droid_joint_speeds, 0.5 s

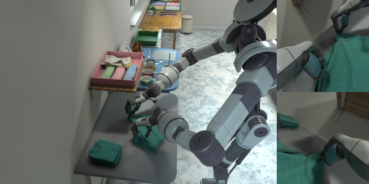R joints 58 39 -77 94 -1 -36 77, 736 -55 781, 30 21 -93, 91 23 35, 0, tips 18 50 153, 30 60 154, 4 60 154. L joints 65 51 -87 111 17 -53 69, 619 149 790, 7 -1 -100, -97 23 -7, 46, tips 21 -25 153, 30 -91 155, 5 -91 154. Torso joints 537. Base. Camera 456 1285 1892, 13 -82 -56, -99 -15 -1

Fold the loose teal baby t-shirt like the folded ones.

[0.00, 0.00, 0.00, 0.00, 0.00, 0.00, 0.00, 1.00, 0.000, 0.000, 0.000, 0.000, 0.000, 0.000, 0.000, 0.000, 0.000, -0.04, -0.02, 0.00, -0.05, -0.04, 0.03, 0.01, 0.62, 0.000, 0.000, 0.000, 0.000, 0.000, 0.000, 0.000, 0.000, 0.000, 0.000, 0.000, 0.000, 0.000]
